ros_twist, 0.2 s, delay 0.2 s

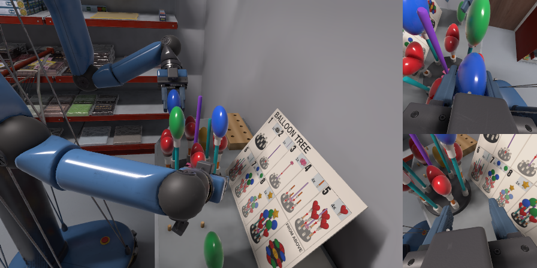R 611 -103 209, 13 83 -55, 99 -15 0, 63. L 457 122 275, 25 -72 -64, -94 -33 0, 43. Base. Camera 644 -562 622, -12 84 -53, 98 17 6

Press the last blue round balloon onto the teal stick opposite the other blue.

right_twist: {linear: {x: 0.000, y: 0.000, z: 0.000}, angular: {x: 0.00, y: 0.00, z: 0.00}}
right_gripper: {position: 0.063}
left_twist: {linear: {x: 0.000, y: 0.000, z: 0.000}, angular: {x: 0.00, y: 0.00, z: 0.00}}
left_gripper: {position: 0.063}
cmd_vel: {linear: {x: 0.000, y: 0.000}, angular: {z: 0.00}}
